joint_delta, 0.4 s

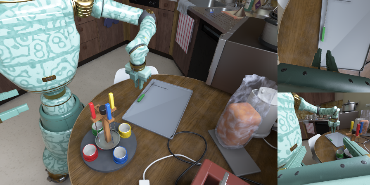R joints 30 48 -35 107 -68 79 -110, 376 -107 262, -22 97 -7, 97 22 11, 110. L joints 54 68 -61 118 111 -118 21, 371 360 136, -12 12 -99, 91 42 -6, 15. Torso joints 327. Base. Camera 938 8 648, -65 41 -64, 52 85 1

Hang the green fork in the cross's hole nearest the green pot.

L504461396472475371652500
